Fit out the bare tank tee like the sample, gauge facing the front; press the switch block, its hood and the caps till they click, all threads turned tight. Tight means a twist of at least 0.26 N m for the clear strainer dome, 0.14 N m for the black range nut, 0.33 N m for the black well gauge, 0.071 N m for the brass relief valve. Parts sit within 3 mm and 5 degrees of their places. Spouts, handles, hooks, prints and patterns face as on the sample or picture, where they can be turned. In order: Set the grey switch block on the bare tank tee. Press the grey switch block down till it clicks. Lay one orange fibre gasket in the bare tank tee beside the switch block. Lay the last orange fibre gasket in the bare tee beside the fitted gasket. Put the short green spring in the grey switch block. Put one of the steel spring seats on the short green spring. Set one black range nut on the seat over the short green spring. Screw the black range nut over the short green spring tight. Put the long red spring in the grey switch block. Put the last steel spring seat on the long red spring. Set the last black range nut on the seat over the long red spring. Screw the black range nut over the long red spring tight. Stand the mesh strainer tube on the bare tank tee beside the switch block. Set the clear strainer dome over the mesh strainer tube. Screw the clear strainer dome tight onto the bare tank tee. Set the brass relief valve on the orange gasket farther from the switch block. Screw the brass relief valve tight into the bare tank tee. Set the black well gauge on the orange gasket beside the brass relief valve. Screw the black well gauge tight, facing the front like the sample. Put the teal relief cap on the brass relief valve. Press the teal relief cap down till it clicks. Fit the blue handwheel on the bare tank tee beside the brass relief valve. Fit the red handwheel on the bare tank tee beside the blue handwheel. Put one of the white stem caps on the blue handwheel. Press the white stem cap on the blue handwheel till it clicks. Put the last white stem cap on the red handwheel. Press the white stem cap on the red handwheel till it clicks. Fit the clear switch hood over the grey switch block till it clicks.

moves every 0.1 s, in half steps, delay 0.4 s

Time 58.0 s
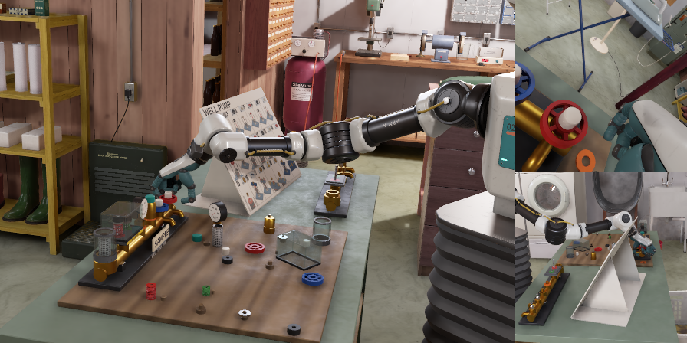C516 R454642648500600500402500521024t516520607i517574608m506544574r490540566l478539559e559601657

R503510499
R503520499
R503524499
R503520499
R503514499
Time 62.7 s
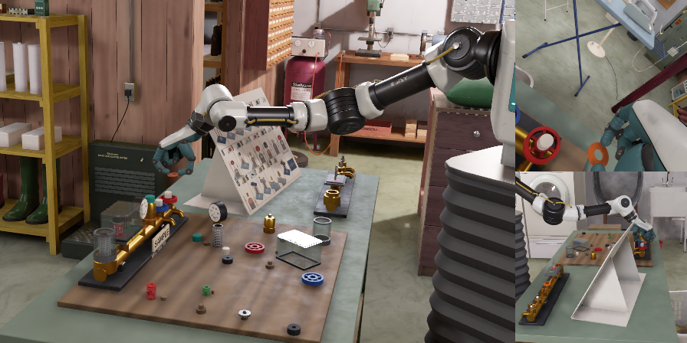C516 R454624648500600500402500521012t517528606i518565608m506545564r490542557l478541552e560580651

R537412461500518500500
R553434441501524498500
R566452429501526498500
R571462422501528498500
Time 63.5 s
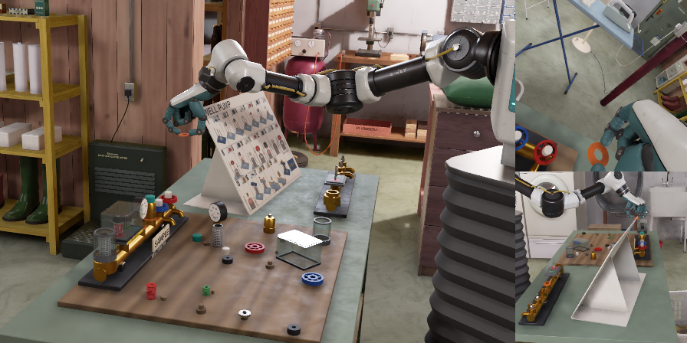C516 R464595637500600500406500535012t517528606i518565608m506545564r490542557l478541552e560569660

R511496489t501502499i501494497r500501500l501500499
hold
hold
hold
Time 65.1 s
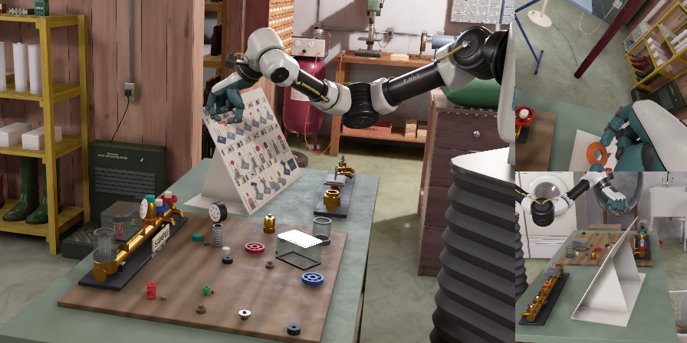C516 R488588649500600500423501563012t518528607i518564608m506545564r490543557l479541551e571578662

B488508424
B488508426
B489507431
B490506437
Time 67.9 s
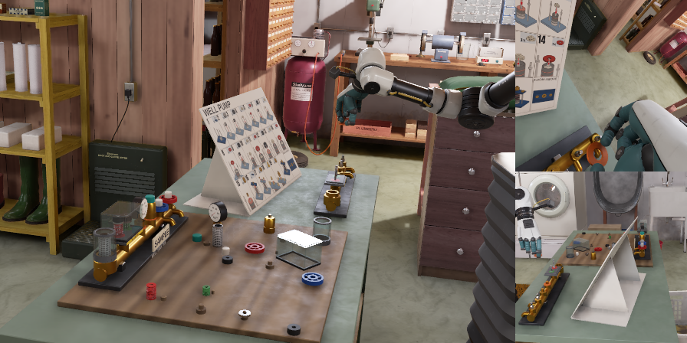C516 R572603728500600499471501596012t518528607i518564608m506545564r490543557l479541551e656582693

R501568496502500501500
R501538498
hold
hold
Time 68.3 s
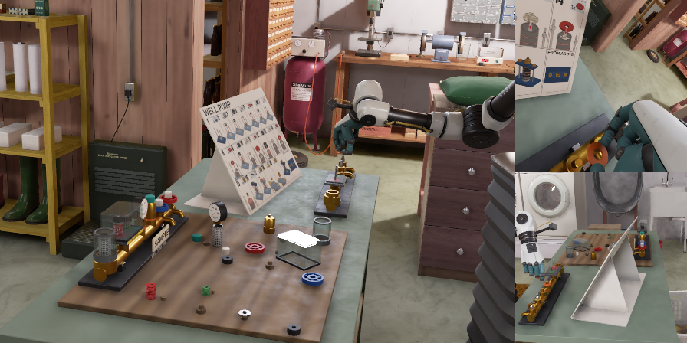C516 R571628728500600500470500595012t518528607i518564608m506545564r490543557l479541551e657592685

hold
hold
hold
R498500499
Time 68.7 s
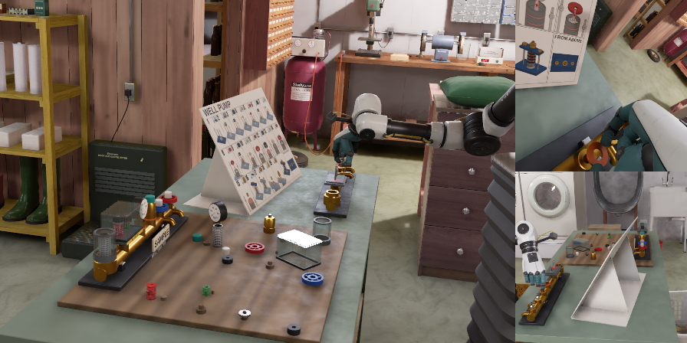C516 R571635728500600500470500596012t518528607i518564608m506545564r490543557l479541551e657597681

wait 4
R501506498
R503510499
R503512499
R501512498
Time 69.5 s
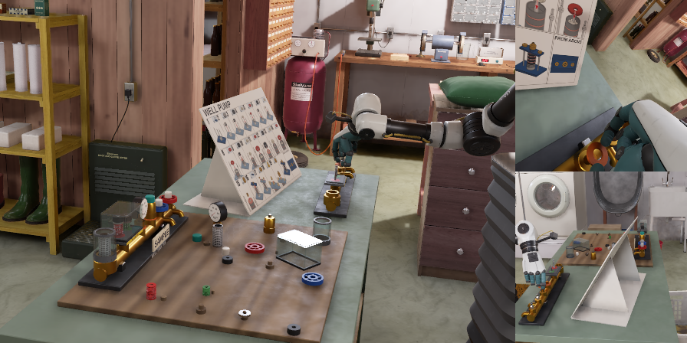C516 R571634728500600500470500596012t518528607i518564608m506545564r490543557l479541551e657597681

R501512498
R499512497
R501512498
R501500498
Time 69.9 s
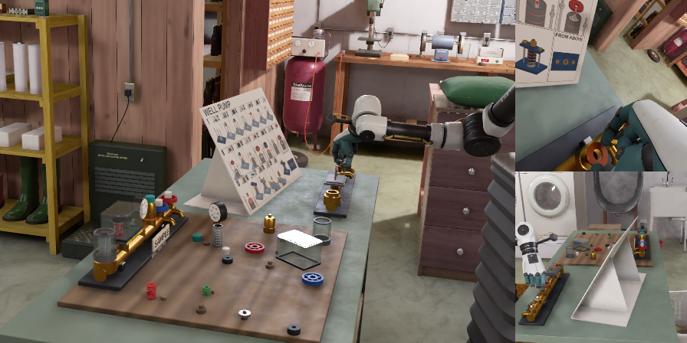C516 R571636728500600500470500596012t518528607i518564608m506545564r490543557l479541551e657597680

hold
hold
hold
hold
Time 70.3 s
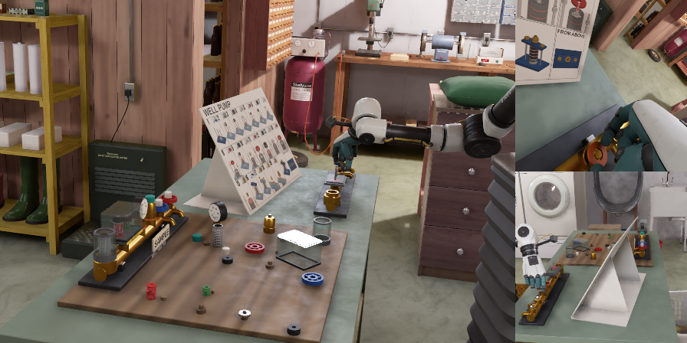C516 R571638728500600500470500596012t518528607i518564608m506545564r490543557l479541551e657598679

hold
R500494500
R500488500
hold
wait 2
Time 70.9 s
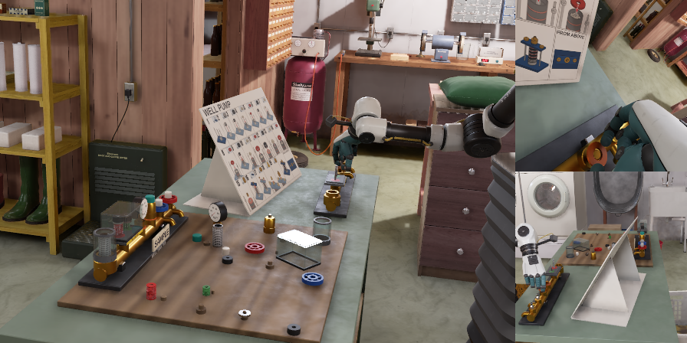C516 R571637728500600500470500596012t517528607i518564608m506545564r490543557l479541551e657598680

hold
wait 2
R500502496
hold
hold
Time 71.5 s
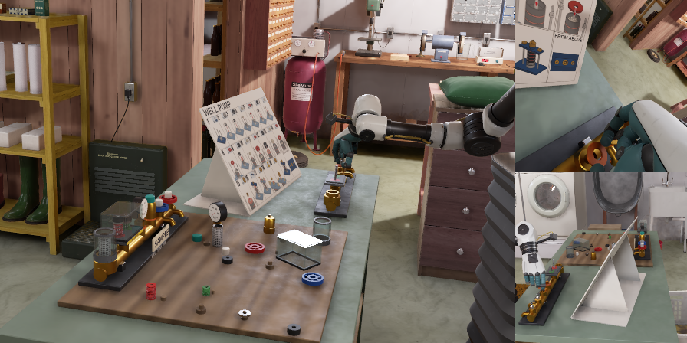C516 R571635728500600500470500596012t517528607i518564608m506545564r490543557l479541551e657597680

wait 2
R500504500
R500508500
R501512498
R499512497
R501512498
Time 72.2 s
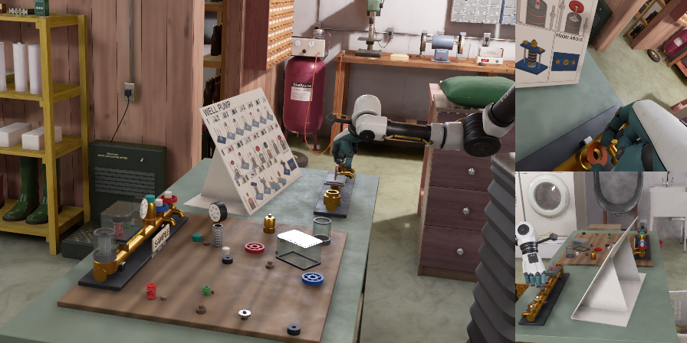C516 R571636728500600500470500596012t517528607i518564608m506545564r490543557l479541551e657597680

R501500498
hold
hold
hold
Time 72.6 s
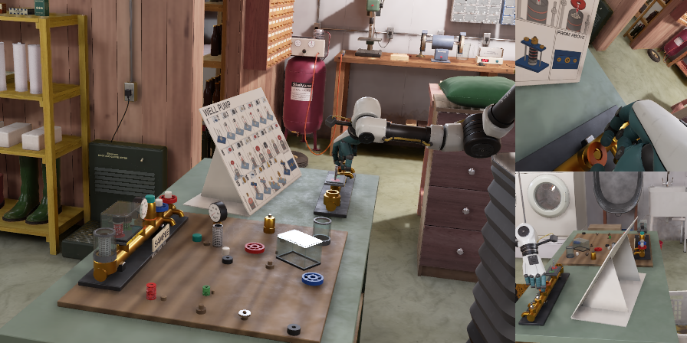C516 R571637728500600500470500596012t517528607i518564608m506545564r490543557l479541551e657598680

hold
hold
R499494497
R499488497
R501488498
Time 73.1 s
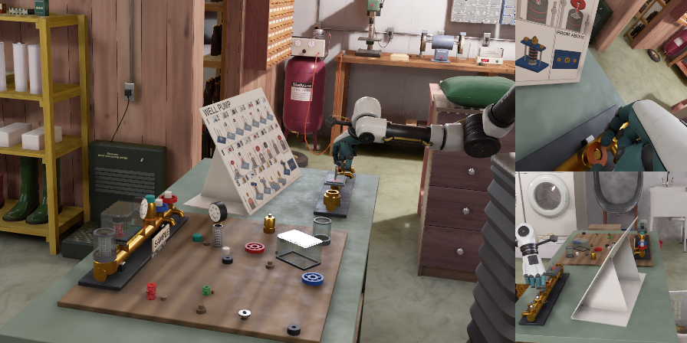C516 R571637728500600500470500596012t517528607i518564608m506545564r490543557l479541551e657598680

hold
R501502498498498499500
hold
R498500499500500500500
hold
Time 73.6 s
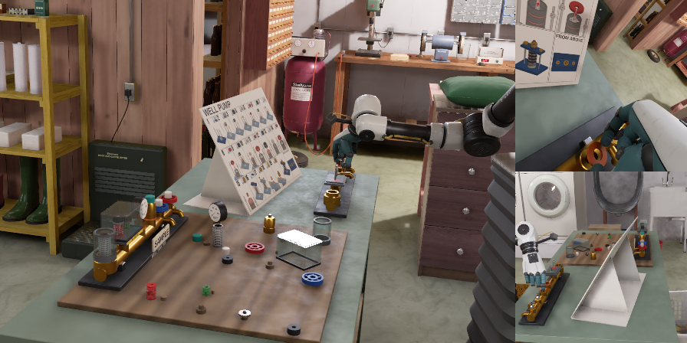C516 R571635728500600500470500596012t517528607i518564608m506545564r490543557l479541551e657597680

hold
R501500498504500495500
R500500496508500490500
R498498495510502487500
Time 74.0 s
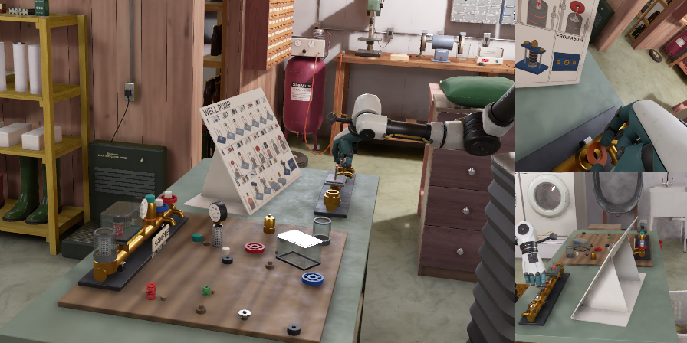C516 R571635728500600500470501595012t517528607i518564608m506545564r490543557l479541551e657597681

R498498495507502488500
R499498497505500493500
hold
hold
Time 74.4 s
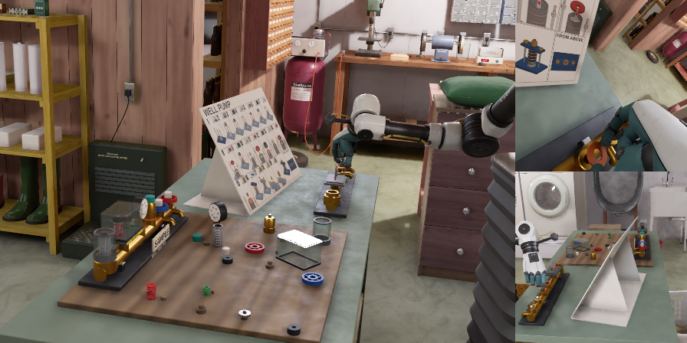C516 R571635728503600502470499595012t517528607i518564608m506545564r490543557l479541551e655598679

R503500499500500500500
hold
R501502498
R501506498501500498500
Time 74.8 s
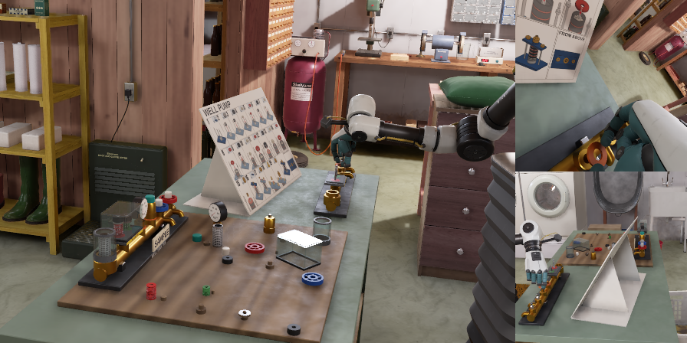C516 R571634728509599506470497595012t517528607i518564608m506545564r490543557l479541551e652599676

R501510498
R501512498
R501512498
R501512498
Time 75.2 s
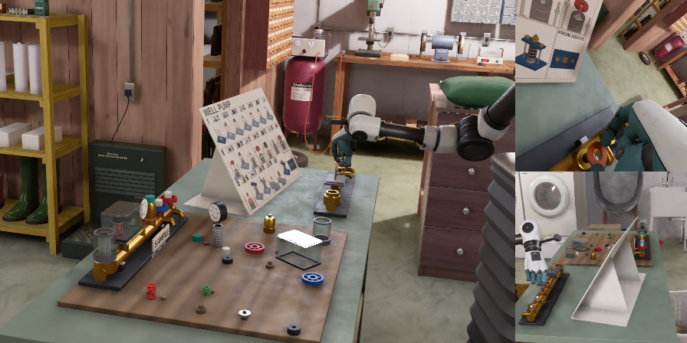C516 R571634728509599505470497595012t517528607i518564608m506545564r490543557l479541551e652599676

R501512498
R501512498
R501512498
R501514498
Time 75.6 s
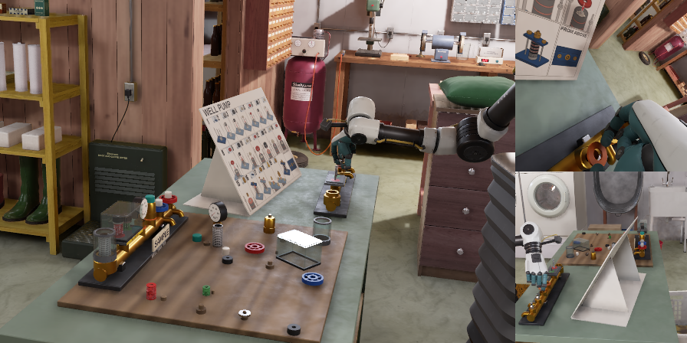C516 R572636728510599506470497595012t517528607i518564608m506545564r490543557l479541551e651600675

hold
R501506498
hold
hold
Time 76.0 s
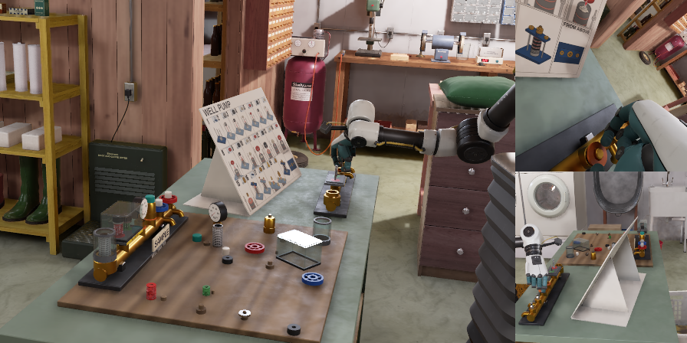C516 R572638728510599506470497595012t517528607i518564608m506545564r490543557l479541551e651600675

Rt499501500i500497499
Rt500500501i500499500
Rt500498500i500502500
Rt500495501i500505500
Rt499492501i499509500m500499503r500499502l500499502
Rt500495499i499507500m500499506r500498503l501497503
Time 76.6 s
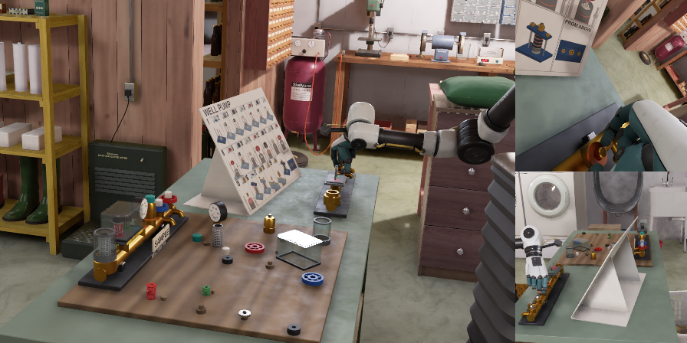C516 R572640728509599506470497595012t517528607i518564608m506545564r490543557l479541551e651601674

Rt500498499i499503500m500499507r500499503l500499505
Rt500501499m500500506r500499506l500499503
R499490497m500500504l500500502
R499474497m500500503r500499505l500500502
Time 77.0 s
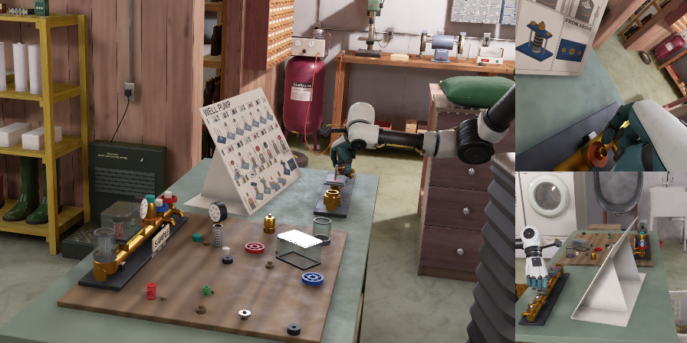C516 R572640728510599506470498595019t517523608i518569608m506545564r490543557l479541552e651601674

R501452498
R501430498l500500502
R501422498
R501426498l501500502
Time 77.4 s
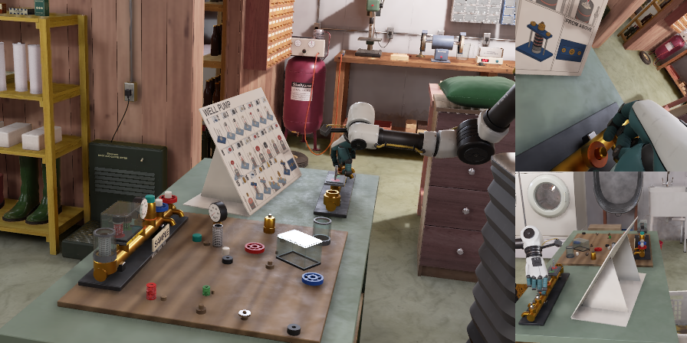C516 R572640728510599506470498595022t517521607i517572608m506544572r490541563l479539556e651601674

R501448498
R501474498
hold
hold
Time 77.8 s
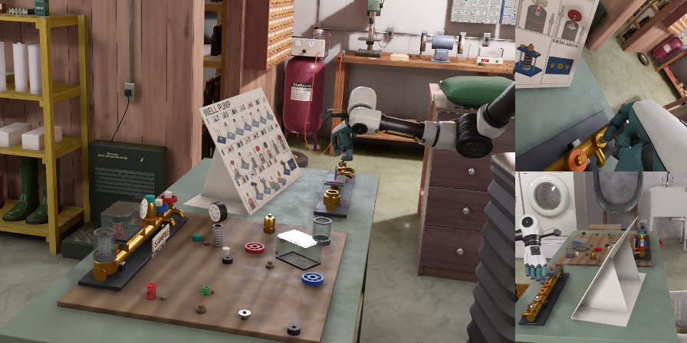C516 R571629728509599506470497595021t517521607i517572608m506544574r490540566l478539558e651597679

hold
Rt501498504i499504506
Rt501490513i498514514
Rt501478517i498525516
Rt500471512i499527509
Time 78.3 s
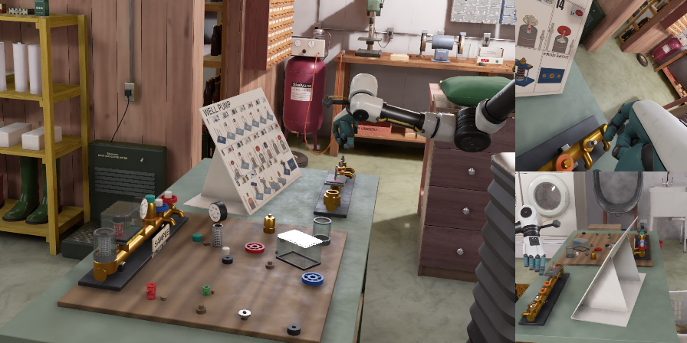C516 R572620728510599506470497595021t517522607i517572608m506544574r490540566l479539560e651594681

Rt500477504i501517502
Rt498488499i501507499
Rt498495499
Rt498498499
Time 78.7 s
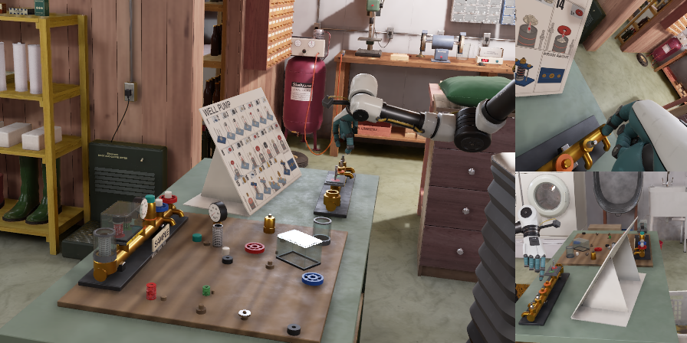C516 R572620728510599506470497595047t518506623i514594624m506544574r490540566l479539560e651594681

R500500496t499509501i500495501
R489494483499506502500t499514501i500488501
R480488469498514506500t500514501i500487501
R469480454496520511500i500487500
R465478448493524512500i500487500
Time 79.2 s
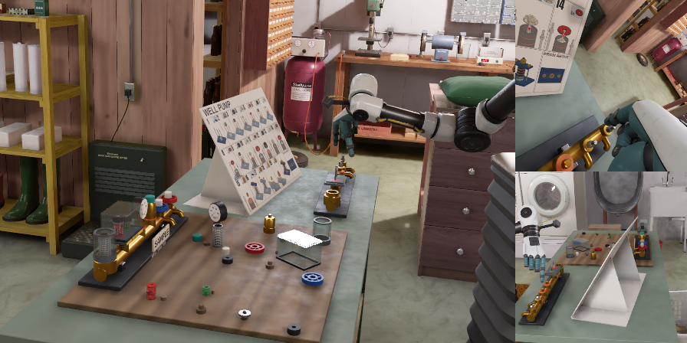C516 R572620728510599506470497595071t516488623i515605624m506544574r490540566l479539560e651594681

R467480453494522510500t500503498i500487500
R476486463497516507500t500510499i500488500
R487492478499510504500t500512500i500488500
Rt500512500i500489500
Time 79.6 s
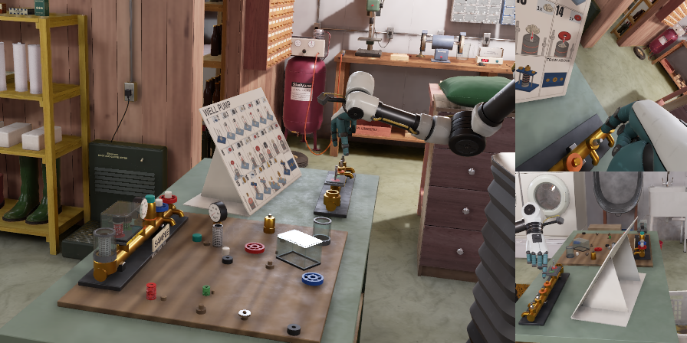C516 R568618722506600503478498598048t515504626i515590625m506544574r490540566l479539560e645597677

Rt500511500i500495500
Rt500510500i500496500
Rt500506500i499500500
Rt500501500i500494499m500500499r500500499l500500499
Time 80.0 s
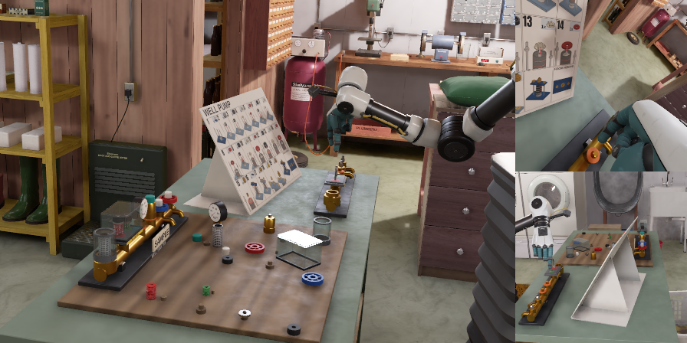C516 R562614715501600500490500600032t515512624i515574625m506544574r490540566l479539560e637598669

Rt500503500i500498500m500500501r499500500l499500500
Ri501497500m500500501l500500499
Rt500507499i501494499m500500498r500500498l500500498
Rt500501500i500499500m500501500r501500500l501500500
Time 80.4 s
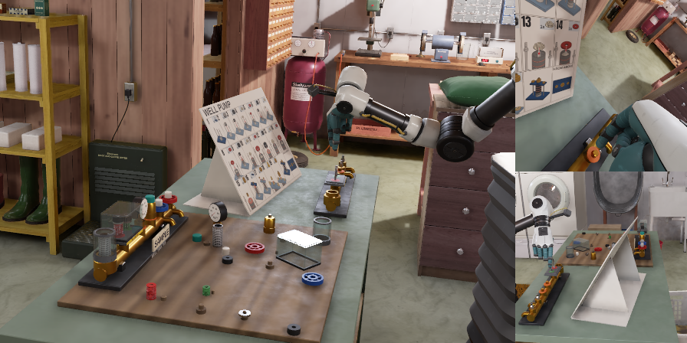C516 R562614715501600500491500600018t515523624i515568625m506544574r490540566l479539560e637598669

Rt499500500i499502500m500500501r500500501
hold
Rl500500501
B501502503
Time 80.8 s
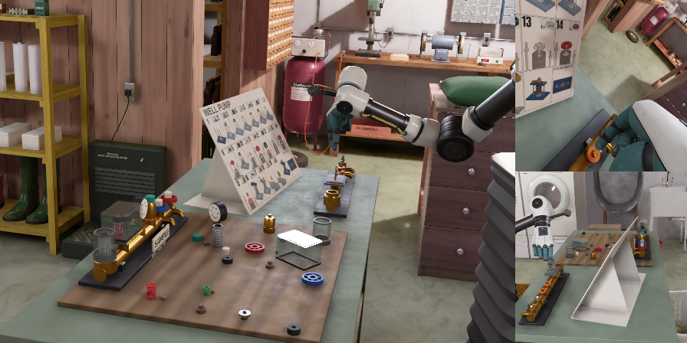C516 R562614715501600500491500600012t516527624i516564625m506543574r490540565l478539559e637598669

Ri500501500 B504506511
B508513523
B512520535
B516526545
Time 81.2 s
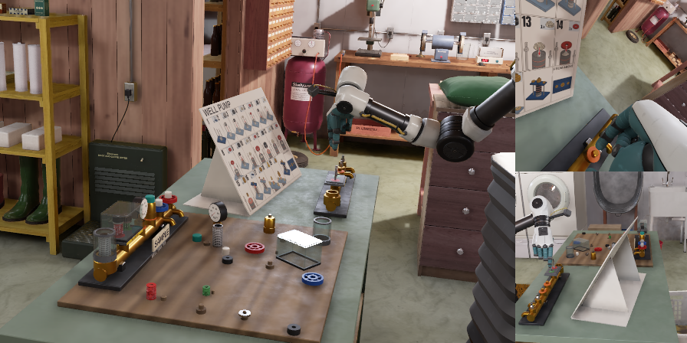C516 R562614715501600500491500600013t515527624i515566625m506543575r490540566l479539559e637598669

B520532555
B522537564
B523540569
B524543573
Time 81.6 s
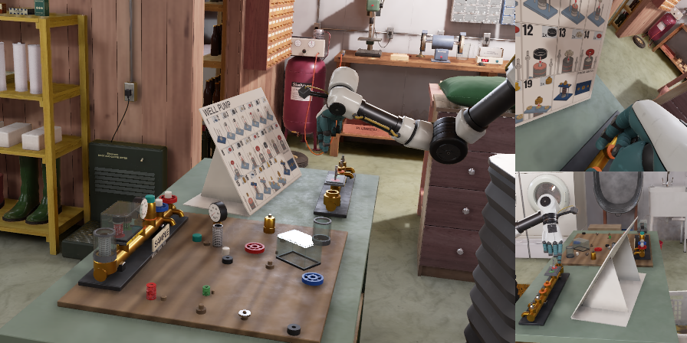C516 R554614706500600499486501599013t515527624i515566625m506543575r490540566l479539560e628598661

B525544575
B526545578
B525543575
B523541571
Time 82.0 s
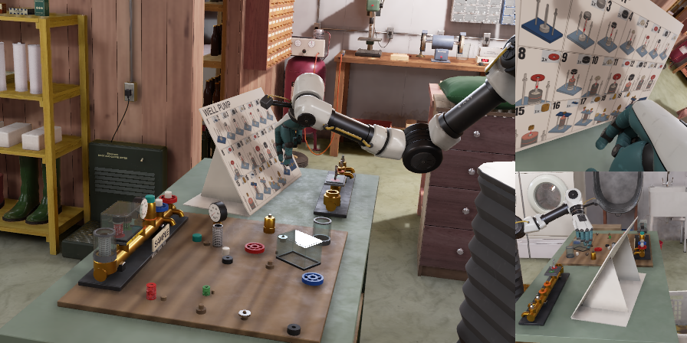C516 R520615661501600500466501594013t515527624i515567625m506543575r490540566l479539560e604598636

B522538566
B520535560
B517529549
R503500503 B514523540
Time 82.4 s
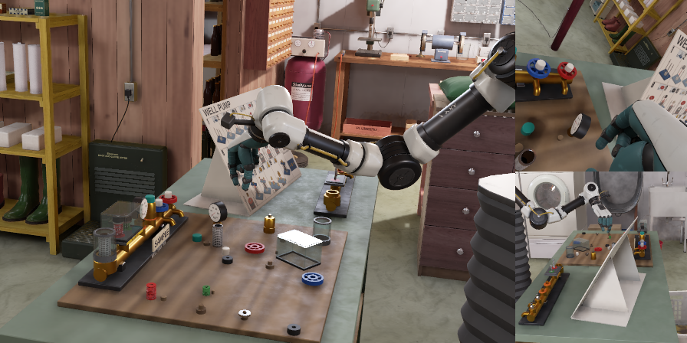C516 R495614603501600500445500584013t515527624i515567625m506543575r490540566l479539560e582598598

B510516529
B506509518
hold
hold
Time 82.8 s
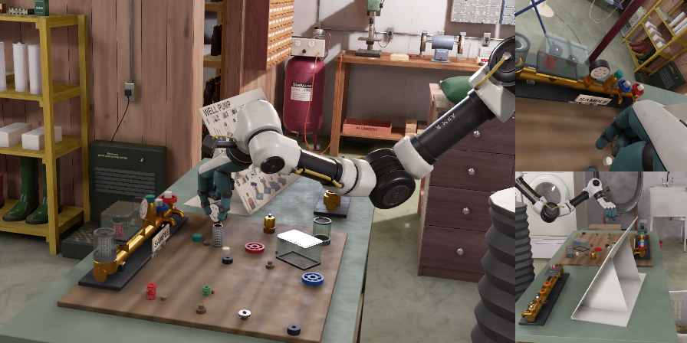C516 R485614555501600500431500572013t515527624i515567625m506543575r490540566l479539560e572598567

hold
hold
hold
hold
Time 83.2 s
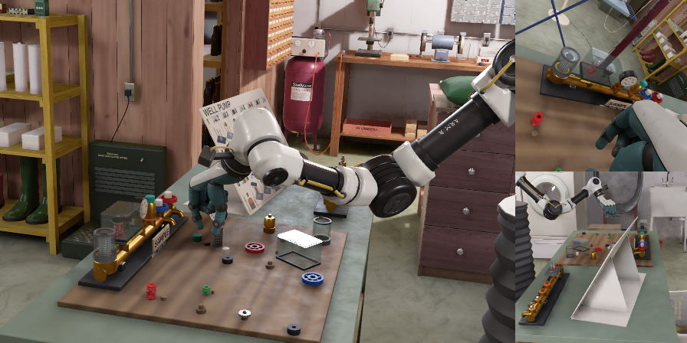C516 R483614539501600500427500568013t515527624i515567625m506543575r490540566l479539560e569598556

hold
hold
hold
R503506499500510500500
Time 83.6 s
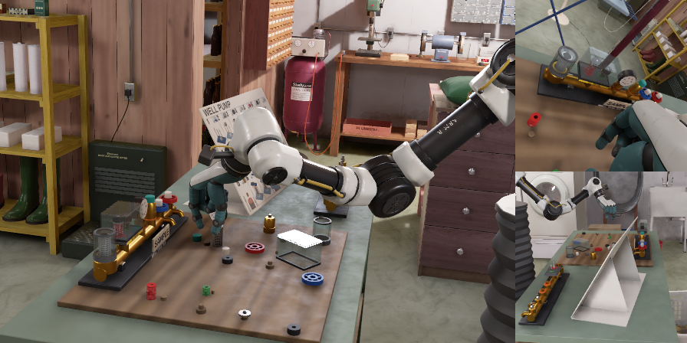C516 R483614541501600500427500568013t515527624i515567625m506543575r490540566l479539560e569598556

R504514495500520500500
R505522493500530500500
R504526495501534503500
R501528496501538503500
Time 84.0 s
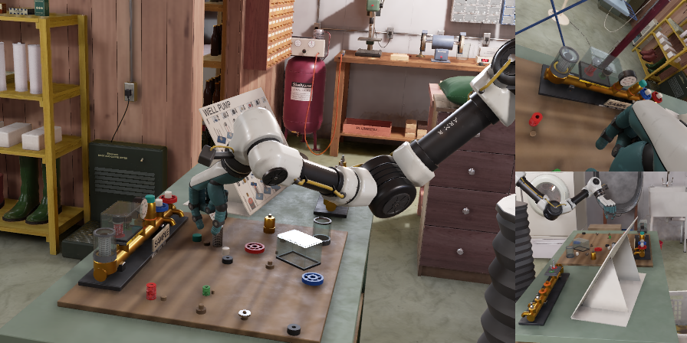C516 R483614540501600500427500568013t515527624i515567625m506543575r490540566l479539560e569598556

R501528496500540500500
R503528497500540500500
R503532499500536500500
R503556499500526500500
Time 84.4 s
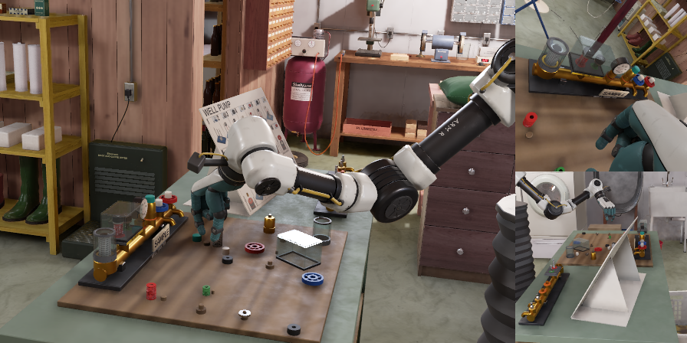C516 R484618539500600500440500580013t515527624i515567625m506543575r490540566l479539560e569599549

R503578499499514502500
R504582500
R504566501
R502538501
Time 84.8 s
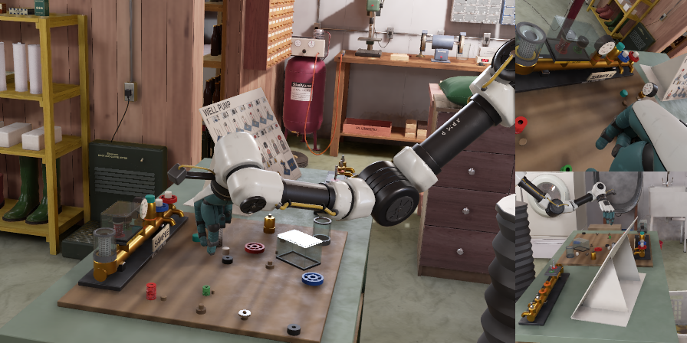C516 R483623539500600500461500592013t515527624i515567625m506543575r490540566l479539560e567597542

hold
hold
R503500499
hold
